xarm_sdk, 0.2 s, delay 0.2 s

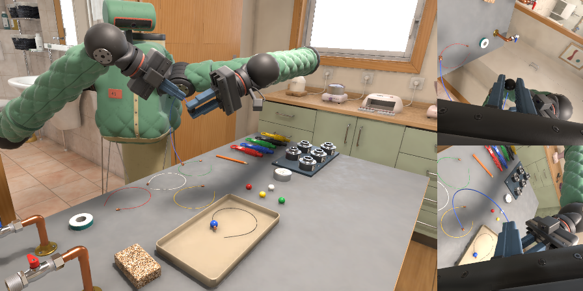R 681 338 312, -45 68 -58, -20 55 81, 0. L 738 380 289, 41 -81 -43, 44 -23 86, 19. Camera 1426 464 459, -94 -3 -35, -4 100 4
right.set_servo_cartesian([680.7, 337.6, 311.7, 125.5, -6.4, -151.0])
right.set_gripper_position(0)
left.set_servo_cartesian([738.2, 380.1, 289.0, 116.3, 15.3, 34.1])
left.set_gripper_position(144)

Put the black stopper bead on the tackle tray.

right.set_servo_cartesian([683.2, 338.6, 309.8, 125.6, -6.4, -151.0])
left.set_servo_cartesian([738.1, 380.2, 288.9, 116.3, 15.3, 34.1])
left.set_gripper_position(0)
